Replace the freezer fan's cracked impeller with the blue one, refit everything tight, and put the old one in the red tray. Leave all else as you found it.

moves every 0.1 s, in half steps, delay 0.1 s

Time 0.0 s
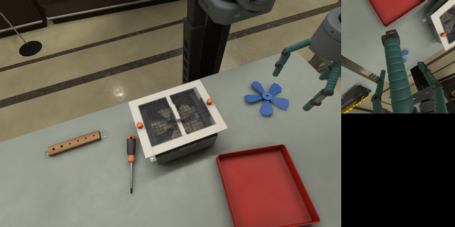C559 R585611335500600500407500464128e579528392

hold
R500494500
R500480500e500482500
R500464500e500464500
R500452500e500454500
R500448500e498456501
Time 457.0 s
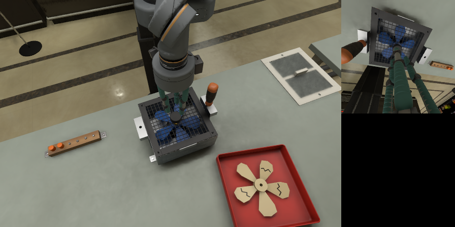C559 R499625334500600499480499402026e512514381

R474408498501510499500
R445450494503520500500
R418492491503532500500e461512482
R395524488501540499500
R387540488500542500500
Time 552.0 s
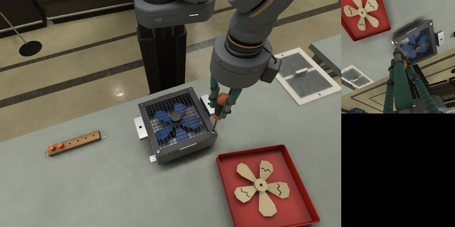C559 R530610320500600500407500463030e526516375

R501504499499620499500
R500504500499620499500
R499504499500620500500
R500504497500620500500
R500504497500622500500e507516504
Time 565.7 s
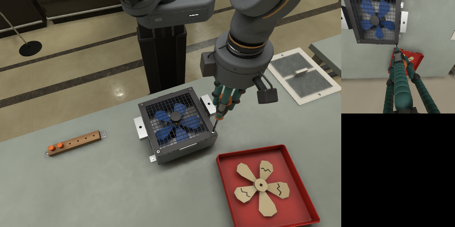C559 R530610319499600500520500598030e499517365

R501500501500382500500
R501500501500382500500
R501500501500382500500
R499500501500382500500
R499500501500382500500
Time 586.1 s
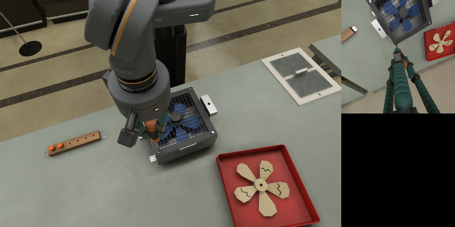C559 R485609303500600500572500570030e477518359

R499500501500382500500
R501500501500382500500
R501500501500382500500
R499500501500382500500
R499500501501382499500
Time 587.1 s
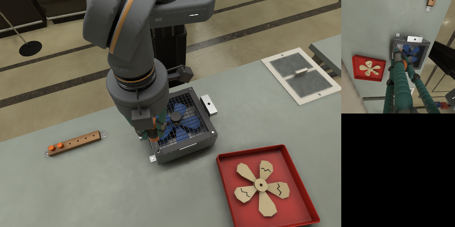C559 R485609304500600500402500518030e475519360

R497500500500380500500
R499500499500382500500
R499500499500382500500
R499500499500382500500
R499500499499382501500
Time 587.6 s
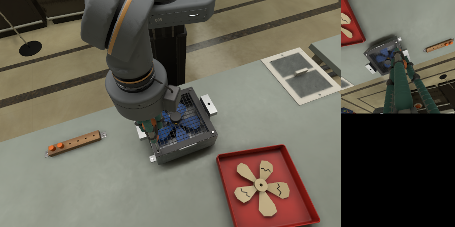C559 R484610303501600500449500414030e474520359

R501498499499382501500
R501498499500382500500
R501504499501382501500
R500508500500398500500
R501506501500478500500e496506502
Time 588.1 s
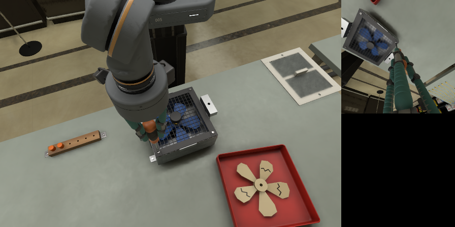C559 R484610303500600500539500408030e475520359

R500506503500566500500
R499504501500610500500
R500504500501618499500
R500504500501620499500
R500504500500620500500
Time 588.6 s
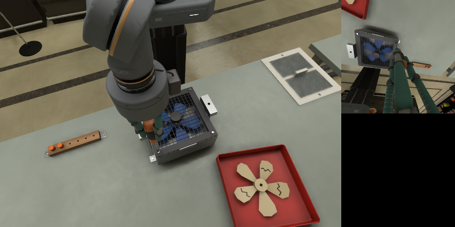C559 R484610303500600500456500410030e474520359

R500504503500620500500
R500504500500620500500e499502501
R500504500501620499500
R500504500501620499500
R501504501500620500500
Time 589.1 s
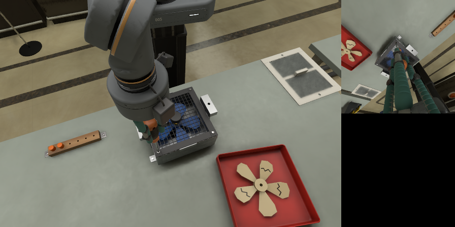C559 R484610303500600500400500498030e475520359

R501504501501620501500
R500504500500620500500
R500504500501620499500
R500504500501620499500
R501504501500620500500e501502499
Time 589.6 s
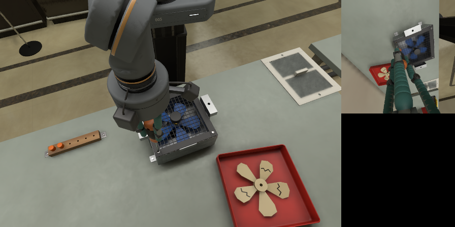C559 R485610303500600500453500588030e476519359

R503504500501622501500
R500504500500622500500
R500504500501620499500
R500504500501620499500
R501504499501620499500
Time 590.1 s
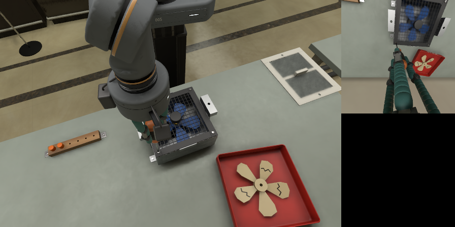C559 R485610303500600500557500582030e476518359

R501504499501620501500
R500504500501620501500e503502497
R500504500500612500500
R497504500500572497500
R500504500501528499500
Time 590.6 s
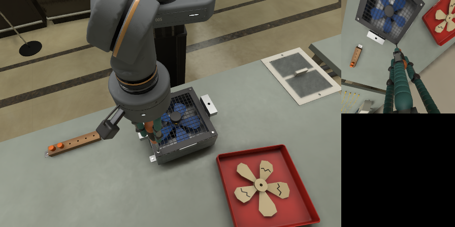C559 R485610303500600500600500501030e477518358

hold
hold
R500500500
R499496501500492500500
R501496501500452500500
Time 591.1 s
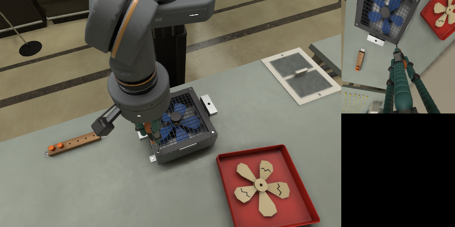C559 R485610303500600500600500505030e477518358

R501498501500408500500
R501498501500386500500
R499498501500382500500
R499500501500382500500
R501500501500382500500
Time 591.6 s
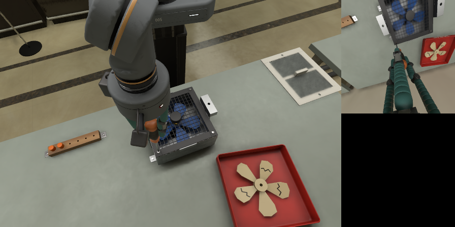C559 R485610303500600500555500584030e477518359

R501500501500382500500
R501500501500382500500e492508503
R499500501500382500500
R499498501501380499500
R499498501501382499500
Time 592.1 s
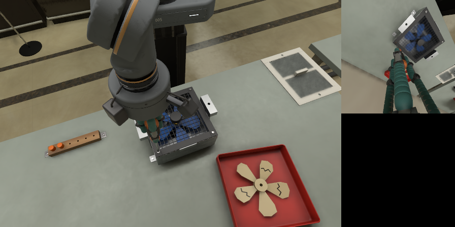C559 R485609304500600500450500587030e475519359

R500500500500382500500
R499500501500382500500
R497500500500382500500
R499500499500382500500
R499500499500380500500
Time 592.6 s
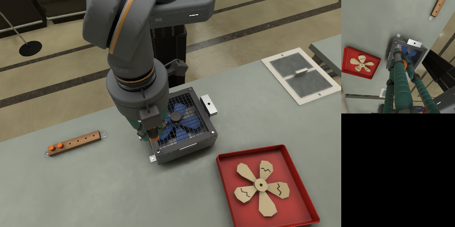C559 R484610303500600500400500496030e475519360

R500500500500380500500
R500500500500382500500
R500500500500382500500
R499500499499382501500
R500500497499382501500e497508497
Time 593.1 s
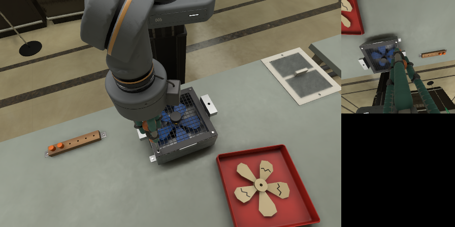C559 R484610303500600500458500409030e475520359

R501500499500382500500
R500502500500380500500
R500506500500398500500
R500506500500478500500
R500506500500566500500
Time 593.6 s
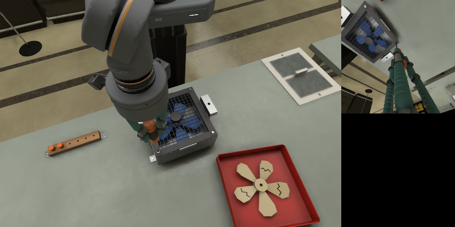C559 R484610303500600500530500405030e474521359

R500506500500610500500
R500506500501620499500
R500504500501622499500e497504500
R500504503500622500500
R500504503500620500500
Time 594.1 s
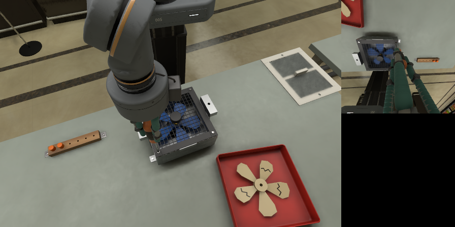C559 R484610303500600499437499422030e474520360

R500504500501620499500
R500504500501620499500
R501504501501620499500
R501504501500622500500
R501504501501622499500e500502497
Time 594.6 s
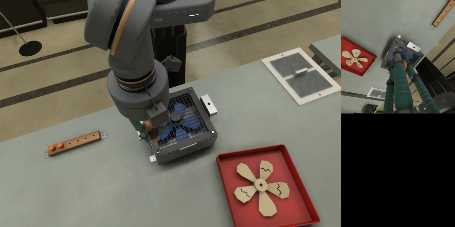C559 R484610304500600499402500520030e475519360

R501504499503620500500
R500504500501620499500
R501504501500620500500
R501504501500622500500
R501504499503620500500
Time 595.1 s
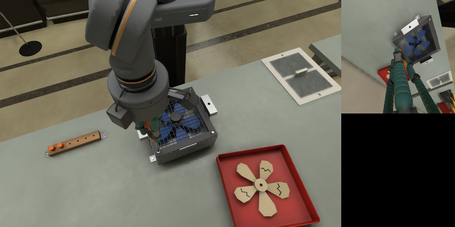C559 R485610304500600499473501596030e476519359

R501504499501620499500e498504496
R500504500500620500500
R500504500500620500500
R499504499501622499500
R500504497503620500500
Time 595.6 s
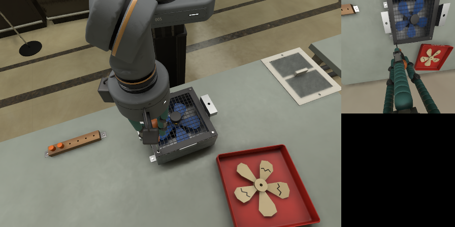C559 R485610303500600500574500568030e476519359

R500504500500620500500
R500504500500612500500
R500502500500572500500
hold
hold
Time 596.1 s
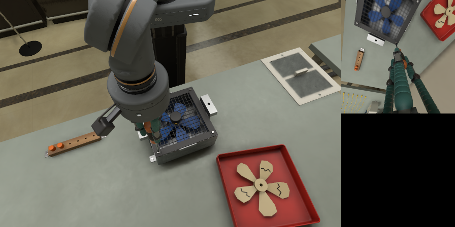C559 R485610303500600500600500499030e477518358

hold
R500500500
R500496500501492499500
R500496500501452499500
R501496501500408500500
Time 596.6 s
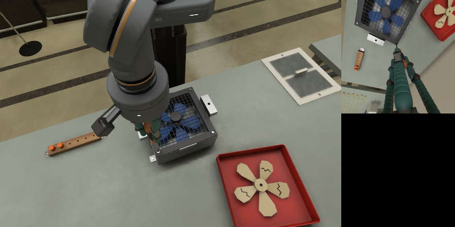C559 R485610303500600500599500513030e477518358

R501498501499386501500e494508503
R501500501500382500500
R499500501500382500500
R500500500500382500500
R501500501500382500500
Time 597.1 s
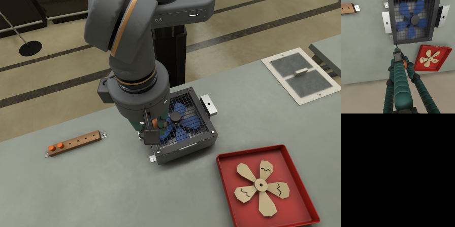C559 R485610303500600500535500594030e476519359

R501498501500382500500
R500498503500382500500
R499500501500382500500
R497500500500382500500
R497500500500380500500
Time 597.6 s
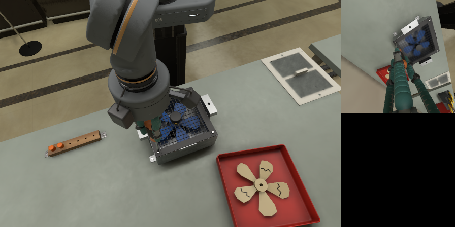C559 R485610304500600500433500574030e476519359

R499500501500380500500
R500500500500382500500
R500498500500382500500e493508499
R499500499501382501500
R497500500500382500500
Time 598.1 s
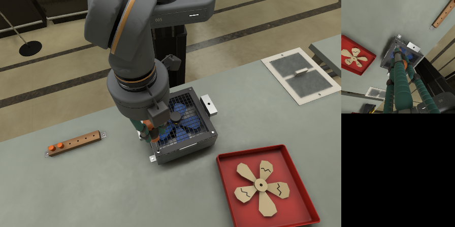C559 R484610304500600500403500474030e475520360

R499500499500382500500
R501500499500382500500
R501500499501382501500
R500498497500382500500
R500500500500380500500
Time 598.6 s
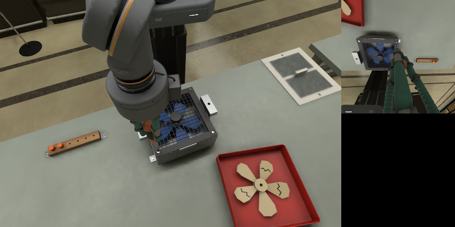C559 R484610303500600500479500402030e474520359

R500504500500382500500
R500506500499398501500
R500506500500478500500
R500506500500566500500e497506500
R500506500500610500500
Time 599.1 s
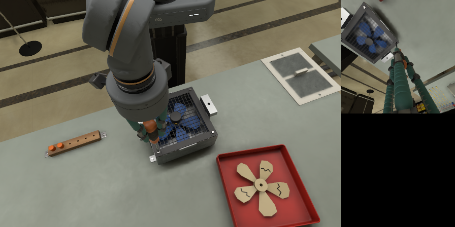C559 R484610303500600500520500402030e474521359

R499506501500620500500
R499504501501620499500
R499504501501620499500
R500504500500622500500
R501504501500622500500
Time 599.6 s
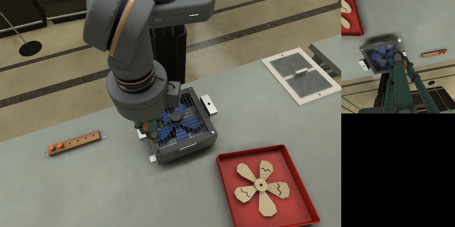C559 R484610303500600499422500437030e475520359

R501504501500620500500e499504499
R500504500501620499500
R499504501501620499500
R500504500501622499500
R501504501500622500500
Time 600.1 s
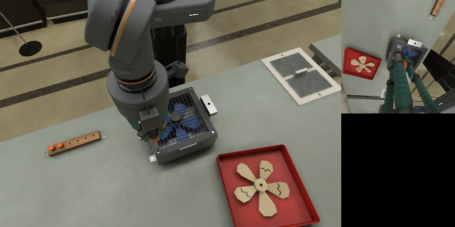C559 R484610303500600500409500541030e475520359

R501504501500620500500
R500504500500620500500
R501504499501620499500
R501504499501622499500
R500504500500622500500e500504497
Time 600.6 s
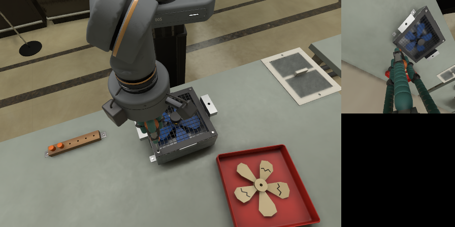C559 R485610303500600500495500600030e476519359

R500504500500620500500
R499504499501620499500
R499504499501622499500
R501504499501620501500
R500504500501620501500
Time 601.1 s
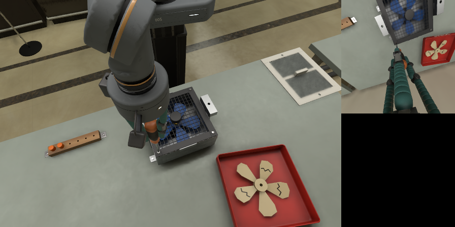C559 R485610303500600500587500550030e477519358

R500504500500612500500
R499504501500572500500
R500504500501528499500
hold
hold
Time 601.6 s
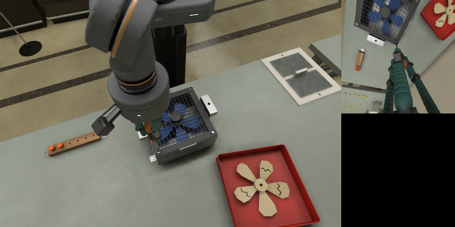C559 R485610303500600500600500499030e477518358

R500500500
R500496500500492500500
R501496501500452500500
R501496501500408500500
R501498501500386500500
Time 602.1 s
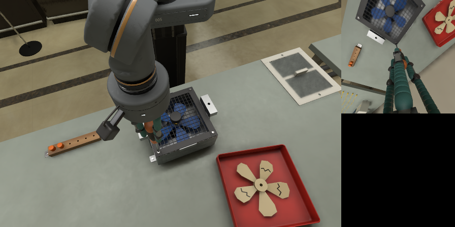C559 R485610303500600500594500533030e477518359

R499500501500382500500e492508503
R499500501500382500500
R499500501500382500500
R501498501500382500500
R501500501500382500500
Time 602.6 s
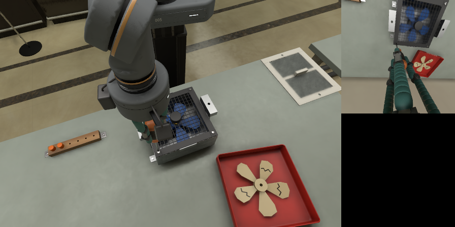C559 R485610303500600500503500600030e476519359

R500500500500382500500
R499500501500382500500
R499500501500382500500
R499500501500380500500
R500498500500380500500
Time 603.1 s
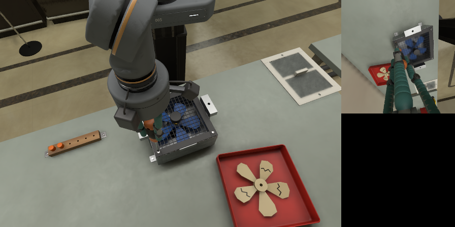C559 R485610304500600500418500558030e475519360

R499498499500382500500
R499500499500382500500e493508499
R497500500501382501500
R499500501500382500500
R500500500500382500500
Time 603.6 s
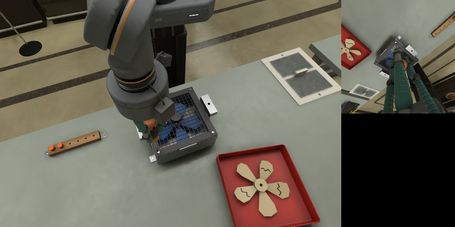C559 R484610304500600500411500454030e474520360

R501500499501382501500
R500500497501382501500
R500500497500382500500
R500500500500380500500
R500502500500380500500
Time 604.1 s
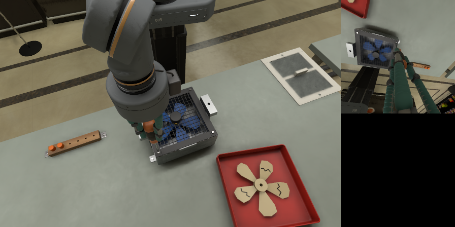C559 R484610303500600500501500400030e474521359

R501506499500398500500
R500506500500480500500e496506502
R499506501500568500500
R499506501500610500500
R499506501501620499500
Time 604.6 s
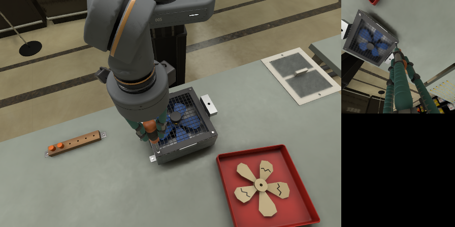C559 R484610303500600499498499400030e474521359

R500504500501620499500
R500504503500620500500
R501504501500620500500
R501502501501622499500e499502499
R500502500501622499500
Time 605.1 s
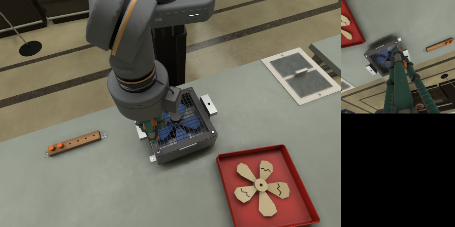C559 R484610303500600499410499456030e475520359

R499504501501620499500
R501504501500620500500
R501502501500620500500
R500502500500620500500
R500504500501620499500e498506496
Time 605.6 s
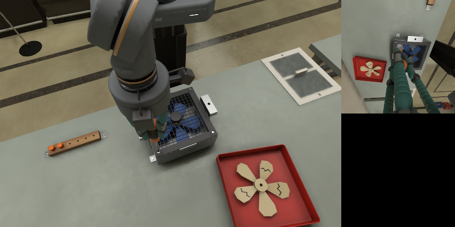C559 R485611304500600499420500560030e475519359

R500502500501620499500
R500502500500620500500
R503502500500618500500
R501504499501618501500
R500502500501618499500
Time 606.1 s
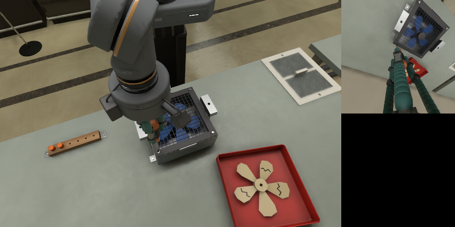C559 R485611303499600500518500598030e476519359

R499502499501618499500
R500502500501618499500
R501502499501618501500e500504497
R500502500501618501500
R497502500500610500500
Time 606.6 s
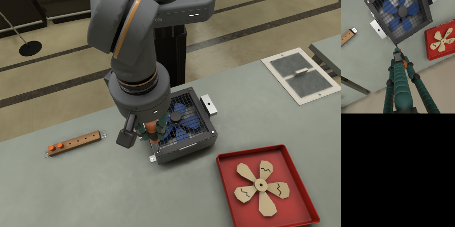C559 R485611303499600500596501530030e476519358

R497502500501570499500
R500502500500526500500
hold
R500502500500500500500
hold
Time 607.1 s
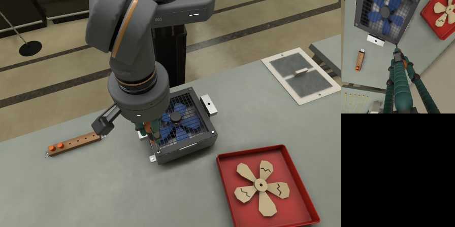C559 R485611303500600500600500498030e476518359

R501498499
R501496499501492501500
R501494501500454500500
R501496501500412500500
R500498500500392500500
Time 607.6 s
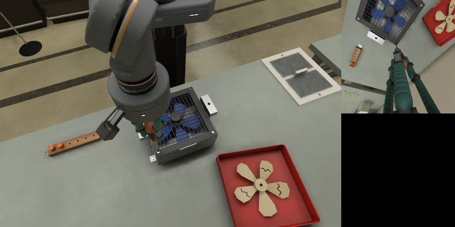C559 R485610303500600500595500531030e476518359

R500500500500390500500
R501500501500390500500
R500500503500390500500
R499500501500388500500
R500500500500388500500
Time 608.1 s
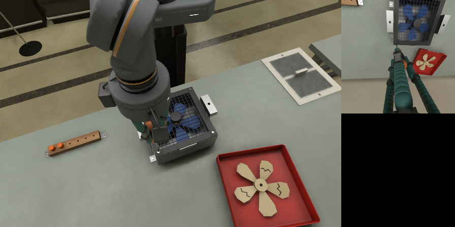C559 R485610303500600500513500599030e476519359

R500500500500390500500e493508502
R499500501500390500500
R497498503501390499500
R499498501501390499500
R500500500500390500500
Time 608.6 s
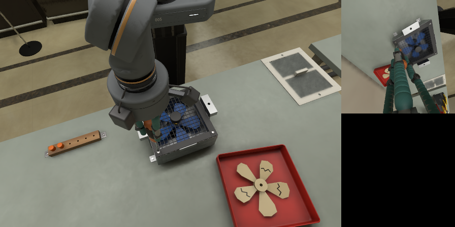C559 R484610304500600500429500570030e475520359

R500500500500388500500
R499500501500388500500
R497500500500390500500
R499504499500390500500
R500506500500404500500
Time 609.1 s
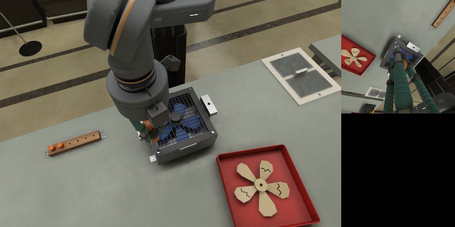C559 R484610303500600500406500467030e475520359

R500506500500482500500
R501504501501566501500e501506499
R501504501501608501500
R501504501501618499500
R500502500501618499500
